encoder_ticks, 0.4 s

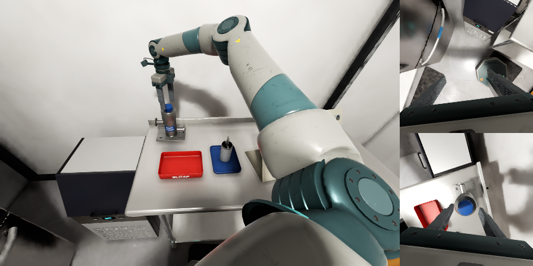R joints 108 32 -129 58 -59 74 168, 750 -337 1155, 0 0 -100, 48 -88 0, 76. L joints -10 118 24 140 -66 77 -125, 351 395 1255, 5 1 -100, -3 -100 -2, 128. Torso joints 859. Base. Head -40 44. Camera 102 -12 1594, 56 -48 -68, -64 -77 2
3274,2407,579,2709,1375,2893,3961,76,1931,3395,2326,3644,1297,2922,624,128,859,0,0,2048,1598,2547

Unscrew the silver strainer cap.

3270,2403,555,2717,1390,2866,3960,76,1933,3395,2325,3644,1296,2924,625,128,859,0,0,2048,1598,2547
